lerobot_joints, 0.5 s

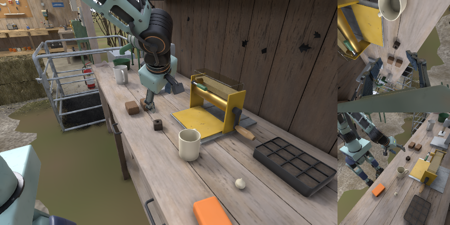R joints 13 14 11 116 44 46 31, 506 128 222, 24 53 -81, -83 -32 -45, 84. Torso joints 387. Camera 282 -384 492, 38 77 -51, 89 -46 -2
{"j1.pos": 13.0, "j2.pos": 13.6, "j3.pos": 11.4, "j4.pos": 115.7, "j5.pos": 44.3, "j6.pos": 45.7, "j7.pos": 30.5, "grip.pos": 61, "t1.pos": 387.1}

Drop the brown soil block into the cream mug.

{"j1.pos": -12.4, "j2.pos": 20.9, "j3.pos": 7.6, "j4.pos": 108.0, "j5.pos": 6.0, "j6.pos": 36.7, "j7.pos": 50.7, "grip.pos": 61, "t1.pos": 387.1}
